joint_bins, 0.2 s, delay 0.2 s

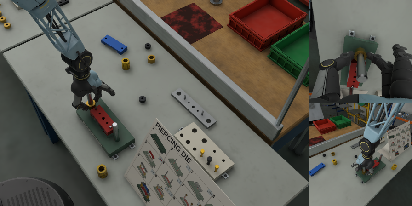R joints -5 34 6 132 -13 13 1, 536 87 930, 4 2 -100, 93 37 4, 31, tips 0 -29 175, 30 99 175, 0 25 178, -30 95 176. Torso joints 607. Base. Camera 389 -820 2118, 26 54 -80, 90 -43 0

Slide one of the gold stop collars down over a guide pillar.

127 130 127 127 128 126 128 26 128 128 128 128 128 128 128 128 128 128 128 128 128 128 128 128
